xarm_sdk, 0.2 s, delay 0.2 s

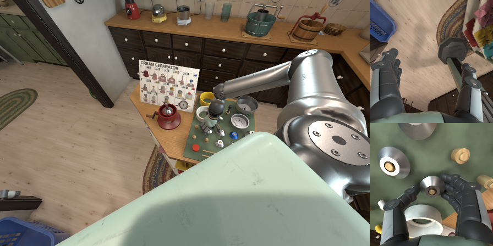R 393 -368 33, 0 1 -100, 4 100 1, 49, tips 0 -32 145, 23 27 146, 0 34 147, -23 28 146. L 348 438 365, 0 0 -100, 0 -100 0, 126, tips 0 76 145, 23 -74 147, 0 -74 147, -23 -74 147. Base. Head -29 57. Camera 115 -34 741, 47 -26 -84, -48 -88 0
right.set_servo_cartesian([393.0, -367.7, 32.6, 179.5, -0.1, 177.6])
right.set_gripper_position(329)
right.move_thumb(0.0, -32.1, 144.9)
right.move_index(23.0, 27.4, 146.1)
right.move_middle(0.0, 34.4, 146.9)
right.move_ring(-23.0, 28.1, 146.4)
left.set_servo_cartesian([348.1, 437.7, 364.7, 179.9, 0.1, 0.0])
left.set_gripper_position(850)
left.move_thumb(0.0, 75.7, 144.9)
left.move_index(23.0, -74.1, 146.5)
left.move_middle(0.0, -74.1, 146.5)
left.move_ring(-23.0, -74.1, 146.5)
base.move(0.0, 0.0, 0.0)
head.move(-28.6, 57.3)

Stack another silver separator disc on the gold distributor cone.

right.set_servo_cartesian([399.0, -363.2, 68.4, 179.5, -0.1, 177.6])
right.set_gripper_position(230)
right.move_thumb(0.0, -28.2, 143.9)
right.move_index(23.0, 28.3, 146.1)
right.move_middle(0.0, 28.4, 145.9)
right.move_ring(-23.0, 27.1, 146.3)
left.set_servo_cartesian([348.3, 437.8, 364.6, 179.9, 0.1, 0.0])
